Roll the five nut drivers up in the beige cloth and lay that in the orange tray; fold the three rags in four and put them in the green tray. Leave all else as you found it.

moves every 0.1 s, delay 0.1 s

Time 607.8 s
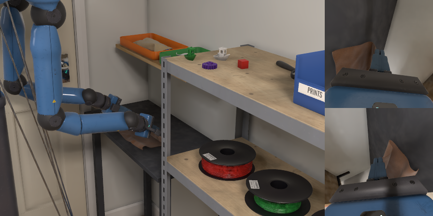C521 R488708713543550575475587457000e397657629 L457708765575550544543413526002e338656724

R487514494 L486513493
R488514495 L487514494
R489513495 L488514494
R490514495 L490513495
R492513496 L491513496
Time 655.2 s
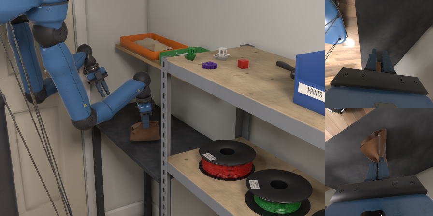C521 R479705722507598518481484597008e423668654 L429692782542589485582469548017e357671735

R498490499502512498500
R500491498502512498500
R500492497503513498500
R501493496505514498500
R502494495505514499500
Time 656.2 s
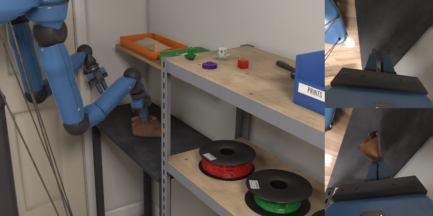C521 R479697718523594525532469589007e416670647 L429692782542589485582469548017e357671735

R502494494506516499500
R502494494505516499500
R502494494505515499500
R502495493506515499500
R502494493506515499500
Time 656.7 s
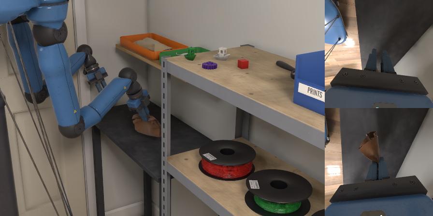C521 R481694714533591527556459572007e412671643 L429692782542589485582469548017e357671735

R502494494506515499500
R502495494506515500500
R502495494505513500500
R502495495504511499500
R501497497503508499500
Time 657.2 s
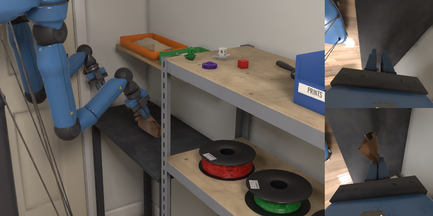C521 R482691711541587526572451550007e409672640 L429691782542589485582469548017e357671735

R500498498502505500500
R500499499
R500500499500501500500
hold
hold
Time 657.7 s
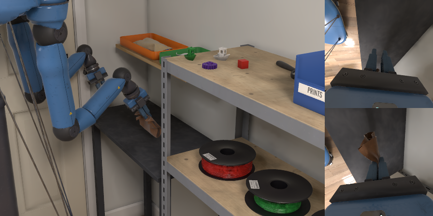C521 R482691710543587525575450543007e409672639 L429692782542589485582469548017e357671735

R500499500 L500499500
R500497500 L500497500
R500492500e500493500 L500492500e500493500
R500486500e500485500 L500486500e499485499
R500481500e500480500 L500481500e499480499
R500477500e501479501 L499477499e500479500
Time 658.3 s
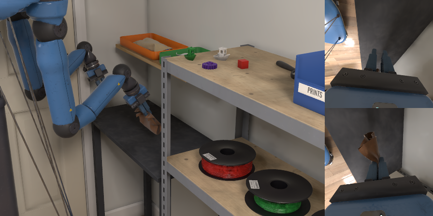C521 R482685710543587525575450544007e409666640 L429685782542589485582469548017e357666735

R500474500e501479502 L499474500e501479501
R500476500e501480501 L500477500e501480501
R500480500e500480500 L500480500e500481500
R500481500e500480500 L500480500e500480499
R499480500e500480499 L500480500e500480500
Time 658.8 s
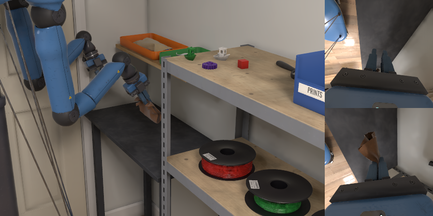C521 R482672710543587525575450544007e410655640 L429673782542589485582469548017e358654736

R499479499e500480500 L500480500e500480500
R500480499e500480500 L500480500e500480500
R500480500e500480500 L500480500e500480499
R500481500e500480500 L500481500e499480499
R500481500e500480500 L500480500e499480499
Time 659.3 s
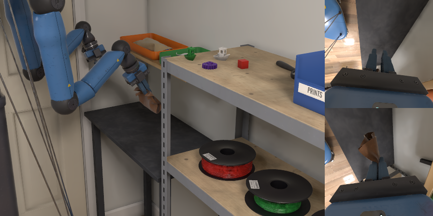C521 R482661710543587525575450544007e410644640 L429662782542589485582469548017e358643736

R500480500e500480500 L500479500e500480499
R499479500e500480500 L500479500e500480500
R499480500e500480499 L500481499e499480499
R500484500e498480498 L500485500e498480498
R500490500e498485498 L500491500e498485497
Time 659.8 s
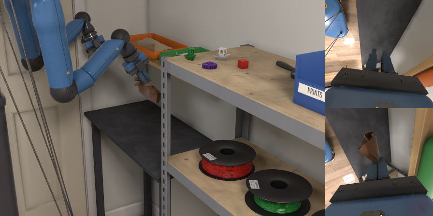C521 R482650710543587525575450544007e409632640 L429651782542589485582469548017e357632736

L499496500
hold
hold
hold
hold
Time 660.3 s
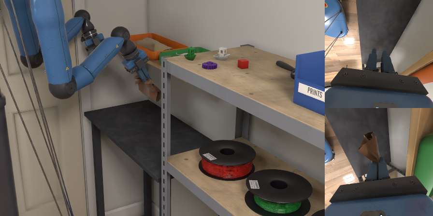C521 R482650710543587525575450544007e409631639 L429650782542589485582469548017e357630735

hold
R500499499
R500496499500500499500
R500492498501500499500
R501486497502500498500
R501480495502500496500
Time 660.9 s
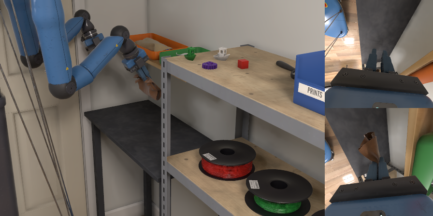C521 R482647709544586526574449543007e409631639 L429650782542589485582469548017e357630735

R501473493502500495500
R501467492503500495500
R502464491503500494500
R502463491503500494500
R504463492504500494500
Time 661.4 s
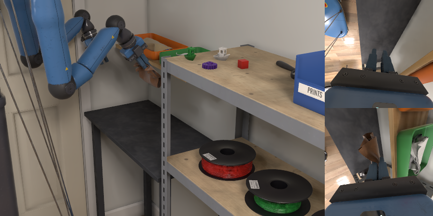C521 R483630705552579531568439540007e409631639 L429650782542589485582469548017e357630735

R505463493503500494500
R508463494503501495500
R511464496503501496500
R513465497502500497500
R516466498501500497500
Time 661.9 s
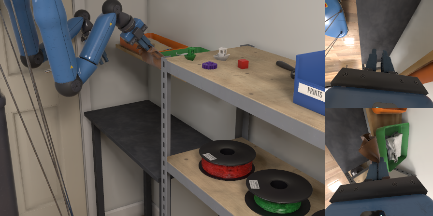C521 R487610702560572535562431536007e418629647 L429650782542589485582469548017e357630735

R518468500501500497500
R520472502
R522477505
R525483509500500501500
R528490513499500502500
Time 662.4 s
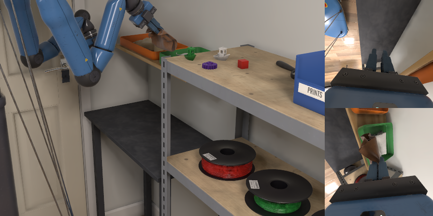C521 R498594703561570536560429536007e434622658 L429650782542589485582469548017e357630735

R529495515498500503500
R530498517498500503500
R530500518498500503500
R528502517498500503500
R526503516498500503500
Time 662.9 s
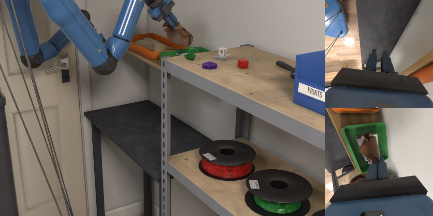C521 R515593712557575533565434538007e446614666 L429650782542589485582469548017e357630735

R524504515498500503500
R523506514499500503500
R521507512499500503500
R519506511498500503500
R515505509
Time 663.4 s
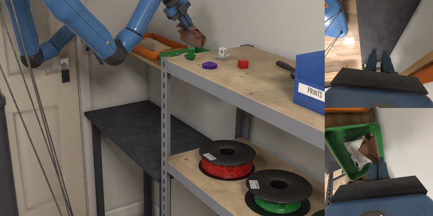C521 R528596720552580530569440541007e454606670 L429650782542589485582469548017e357630735

R512504507500500501500
R508503505500500501500
R505501503
hold
R500500500
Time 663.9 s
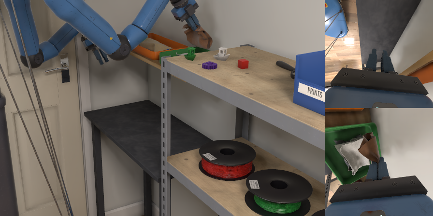C521 R533598723550581530570442541007e456604671 L429650782542589485582469548017e357630735

R499500500499500501500
hold
R500500500500500500500
hold
hold
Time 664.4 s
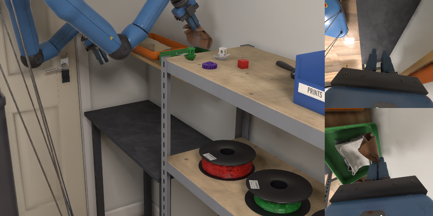C521 R533598723550582529570443542007e456604671 L429650782542589485582469548017e357630735

hold
R504508502
R508516504
R510520505500500501500
R509520505499500502500
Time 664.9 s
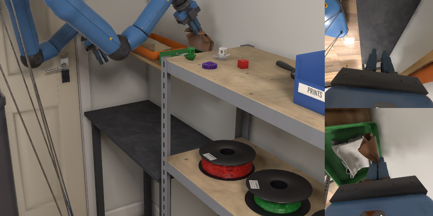C521 R536604725549582529571443542007e456604671 L429650782542589485582469548017e357630735

R506518503
R502515501499500501500
R497516499498500503500
R493516496498500504500
R490517494498500504500
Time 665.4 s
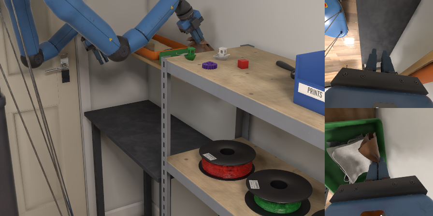C521 R537614725545585526574448544007e455606670 L429650782542589485582469548017e357630735

R488517492498500504500
R486516492498500504500
R487514492497500504500
R492508495
hold
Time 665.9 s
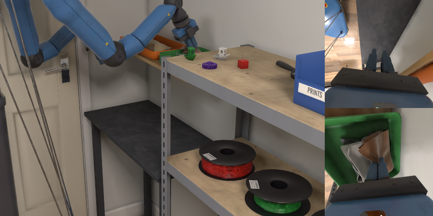C521 R531622721539589523577455545007e452610667 L429650782542589485582469548017e357630735

hold
hold
R499501500
R498502499
R496503498500500501500
R496504497
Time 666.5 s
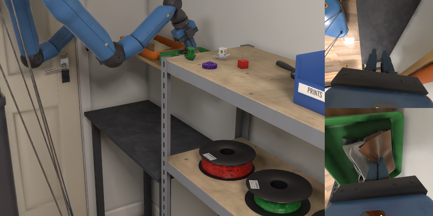C521 R530623721539589523577455545007e451610667 L429650782542589485582469548017e357630735

R496504497499500501500
R497503498
R497504498
R497504498499500501500
R497504498
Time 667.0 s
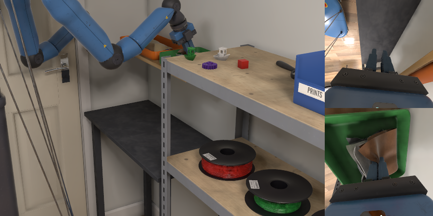C521 R528625719537590522578457546007e450611666 L429650782542589485582469548017e357630735

R497505499500500501500
R497505499500500502500
R498505498499500502500
R499503499
hold
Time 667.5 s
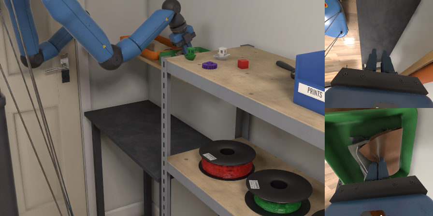C521 R527628719535591521579459547007e449612666 L429650782542589485582469548017e357630735

R499500500
hold
R499500500500500500540
R499499499500500501540
R498499498499500501540
R497499498498500502540
R495499497498500504536
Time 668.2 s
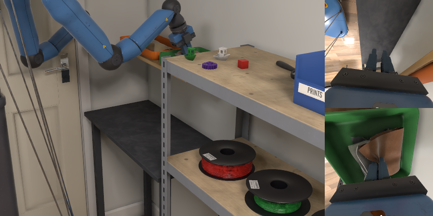C521 R526628718534592520579461547021e449612666 L429650782542589485582469548017e357630735

R494498497498500504500
R494499496498500503500
R494500497499500502500
R494500496499500502500
R495500497499500502500
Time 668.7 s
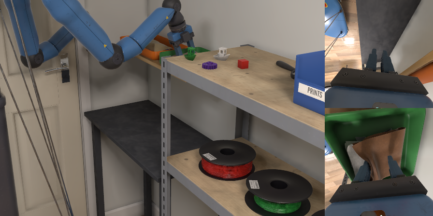C521 R523627717529594517581467548049e450611666 L429650782542589485582469548017e357630735

R495500497
R495500497
R495500497
R495499497
R496498498
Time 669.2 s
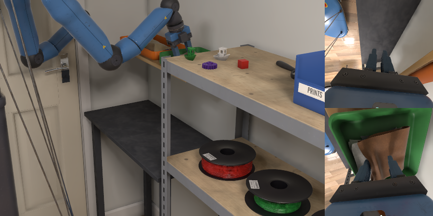C521 R520627715527595516582468548050e448613665 L429650782542589485582469548017e357630735

R498499499
hold
hold
R500497500500500499500
R500494499501500498500
R499489499502500497500
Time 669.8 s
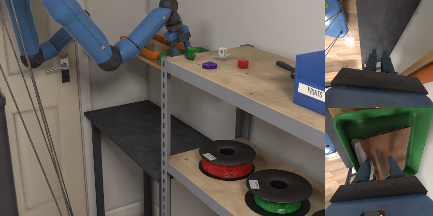C521 R520626715528594517581467548050e448613665 L429650782542589485582469548017e357630735

R500483500503500495500
R501478501504500493500
R502474501505500492500
R503473502505500492500
R505474503504500493500
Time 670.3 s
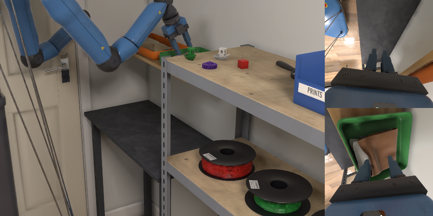C521 R520615715539589523577454545050e447613665 L429650782542589485582469548017e357630735

R504480502503500495500
R502487501502500496500
hold
hold
R500500500
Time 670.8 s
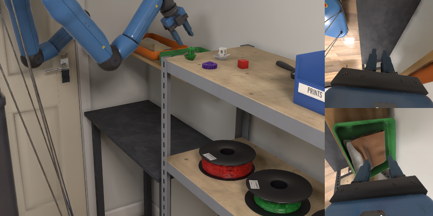C521 R522607716546585527573447543050e448613666 L429650782542589485582469548017e357630735

hold
R500499501500500500497
R499500504499501500500
R498500508498502499500
R497501515496503498500
R495501521494504498497 L500500500
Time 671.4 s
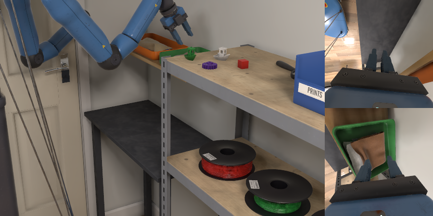C521 R521608720548585523573447543047e447612669 L429650782542589485582469548017e357630735

R494502526493504498500
R493502528492504497497
R493502526493505497500
R495501523494504497497
R496501516495503498500
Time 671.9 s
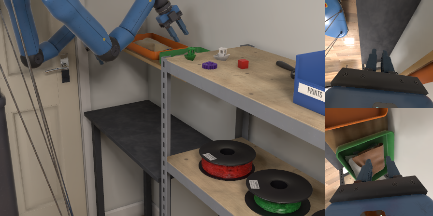C521 R518609734553585507574450544038e445606681 L429650782542589485582469548017e357630735

R497500510497502499497
hold
R500499500500500499497
hold
R500500500501500500497
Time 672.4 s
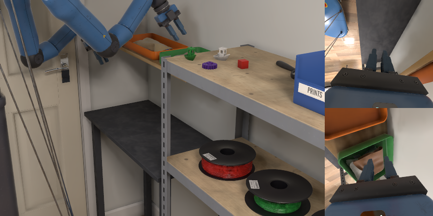C521 R517609736554584503574450544032e444605683 L429650782542589485582469548017e357630735

hold
R500500500500500500497
hold
R500499500500500500497
hold
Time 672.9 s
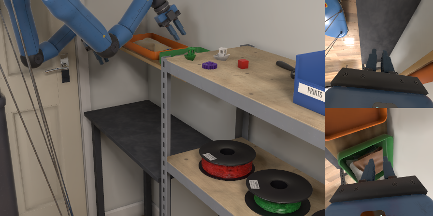C521 R517609737554584504575450544023e444605683 L429650782542589485582469548017e357630735

R499500500500500500497
hold
R500500500500500500497
hold
R500499499500500500497
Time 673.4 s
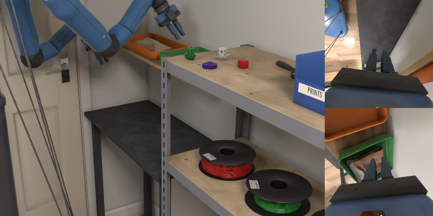C521 R517609737554584504575450544017e444605683 L429650782542589485582469548017e357630735

hold
R500500500500500500497
R500500500
R500499500500500500497
hold
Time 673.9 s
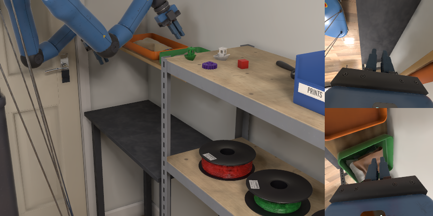C521 R517609737554584504575450544005e444605683 L429650782542589485582469548017e357630735

R499500500500500500540
R498499498500500500540
R497498494501499500540
R493495489503498499540
R489493483505498498540
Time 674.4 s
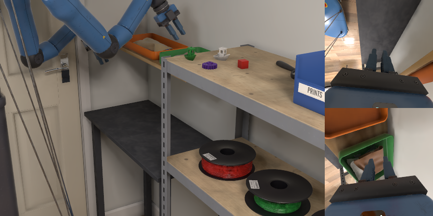C521 R516608734555583506574448544041e443607681 L429650782542589485582469548017e357630735

R486491478507497498529
R483489474508497497500
R481489472508497496500
R480491471507496496500
R479495472507496496500
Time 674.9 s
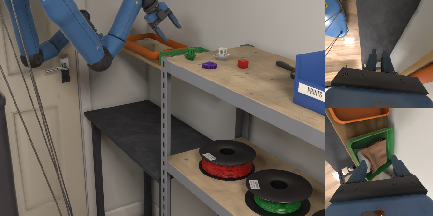C521 R506602720559578522567438540070e436617669 L429650782542589485582469548017e357630735

R478498472507497495500
R478500472507498494500
R477500473507497493500
R479501475507497494500
R482501478506498495500
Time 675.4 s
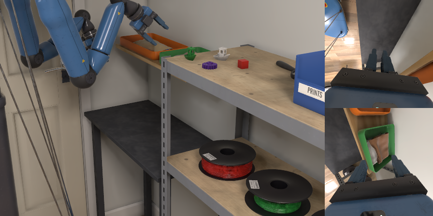C521 R494602705566566536557425534070e421628651 L429650782542589485582469548017e357630735

R486501483504499496500
R491500489503499497500
R496500495
hold
hold
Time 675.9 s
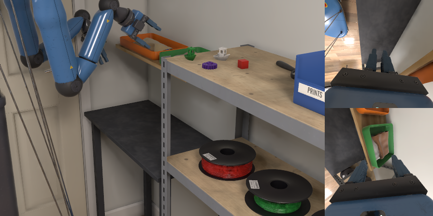C521 R489602700568561540553421531070e414630643 L429650782542589485582469548017e357630735

hold
hold
hold
hold
hold
hold
